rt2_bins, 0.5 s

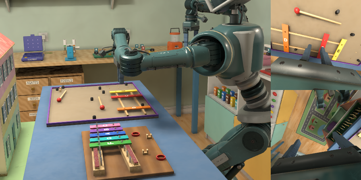R 339 -241 229, 0 0 -100, 0 100 0, 110. L 464 245 113, 0 0 -100, 70 -72 0, 31. Base. Camera -480 1554 505, 53 -80 -26, -84 -55 -2

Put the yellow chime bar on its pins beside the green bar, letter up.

0 128 128 128 128 128 128 0 177 49 124 128 128 128 183 128 128 128
